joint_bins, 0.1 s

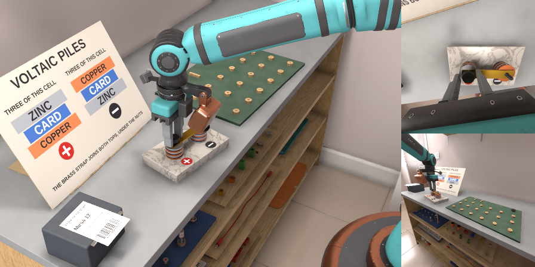R joints -43 9 100 0 71 -157, 554 462 81, 0 0 -100, 34 -94 0, 36. Camera -182 1039 775, 60 -54 -59, -67 -75 1

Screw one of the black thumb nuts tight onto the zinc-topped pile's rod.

128 128 128 128 128 168 0
